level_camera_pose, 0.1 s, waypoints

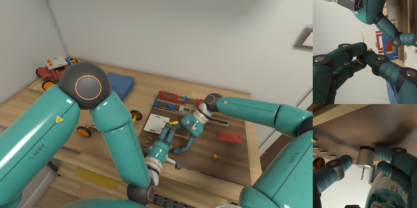R 84 588 355, -61 71 -35, 66 22 -72, 31, tips 0 -25 145, 12 21 145, -12 24 147. L 60 485 359, 38 8 92, -24 97 1, 0, tips 0 6 145, 12 -5 146, -12 -4 146. Base. Camera 621, 2 71 71, 100 -3 0
R521647339439571465566522428031t500500500i500500500m500500500 L515621340538508592476597501000t500500500i500500500m500500500 B500500500

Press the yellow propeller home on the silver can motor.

R520648338439571465566522428032t500502500i500504503m500498500 Lt500499500m500503498
